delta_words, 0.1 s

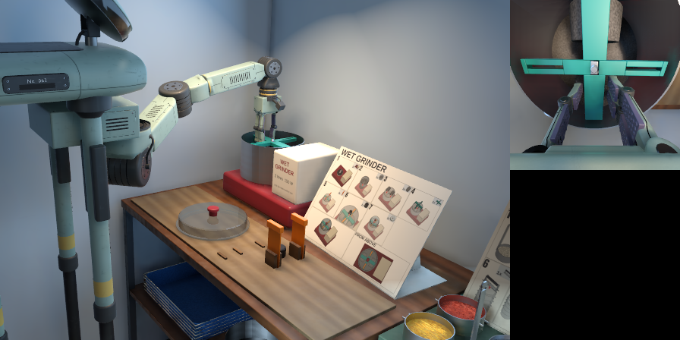R 60 503 1827, 0 100 -1, -81 0 -59, 42. Base. Camera 1479, 1 33 95, 100 -4 0

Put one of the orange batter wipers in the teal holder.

R right 1 up 29 near 3 tipaway 0 close 10 B500500500
